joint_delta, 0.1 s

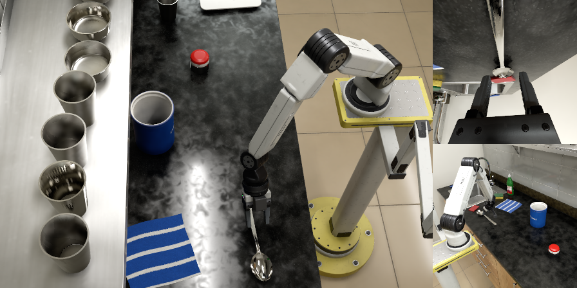R joints -32 44 113 77 31 -140, 440 318 71, -7 55 -83, -98 -19 -4, 40. Camera 639 956 1476, -6 -53 -84, -100 6 4

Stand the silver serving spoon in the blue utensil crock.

R503525488548507494500
